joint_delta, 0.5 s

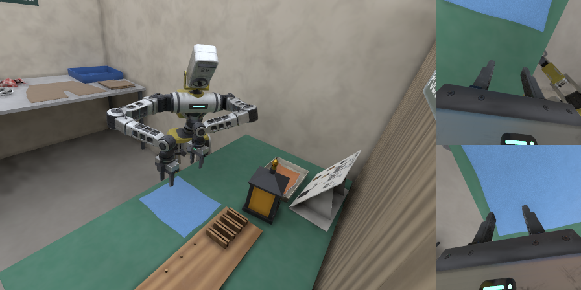R joints 90 50 -95 96 -90 85 -75, 468 -246 905, 0 0 -100, 86 52 0, 52. L joints 100 2 -104 95 -81 76 32, 362 -69 905, 0 0 -100, -86 -51 0, 52. Torso joints 384. Base. Camera 1272 -392 1596, -78 37 -50, 36 92 13

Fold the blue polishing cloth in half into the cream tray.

R475417506293503487372500 L457443493306505513373500 B500500500
